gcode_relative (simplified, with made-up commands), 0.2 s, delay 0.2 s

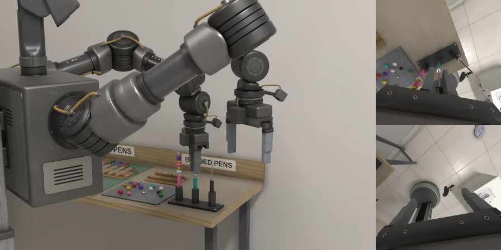R 428 -346 278, 0 0 -100, 0 -100 0, 110. L 567 50 121, 0 -1 -100, -25 -97 1, 20. Camera -478 -1349 640, 58 79 -21, 81 -59 -1

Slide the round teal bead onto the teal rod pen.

T2 G91 G1 X2.5 Y19.0 Z24.6 A0.0 B-0.1 C2.6 S19.8
